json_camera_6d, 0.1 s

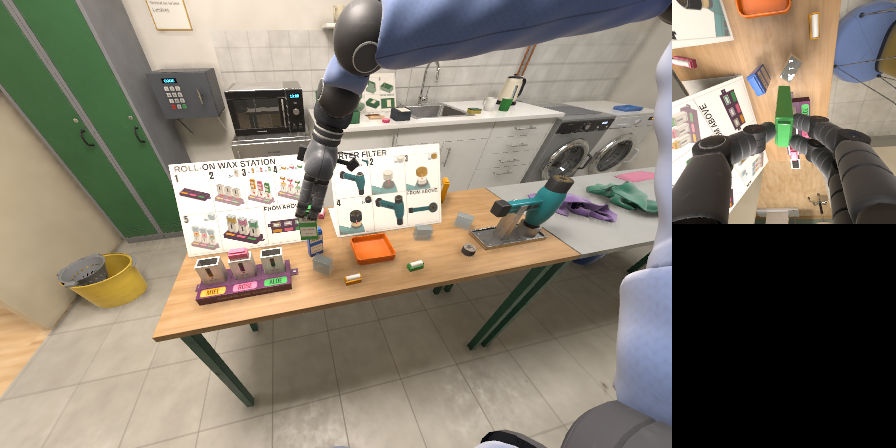R -74 -41 568, -30 74 60, 4 63 -77, 17, tips 0 -21 176, 15 18 178, -15 19 178. Base. Head -8 39. Camera 560, 0 -78 -63
{"arm": {"position": [-0.074, -0.041, 0.568], "rotation": [0.953, 0.211, 0.216, 0.035, 0.634, -0.772], "gripper": 0.017, "thumb": [0.000, -0.021, 0.176], "index": [0.015, 0.018, 0.178], "middle": [-0.015, 0.019, 0.178]}, "base": [0.000, 0.000, 0.000], "head": [-0.146, 0.678]}

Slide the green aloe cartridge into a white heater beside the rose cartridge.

{"arm": {"position": [-0.136, -0.029, 0.557], "rotation": [0.943, 0.158, 0.294, 0.134, 0.628, -0.767], "gripper": 0.002, "thumb": [0.000, -0.007, 0.171], "index": [0.015, 0.007, 0.174], "middle": [-0.015, 0.010, 0.174]}, "base": [0.000, 0.000, 0.000], "head": [-0.145, 0.678]}
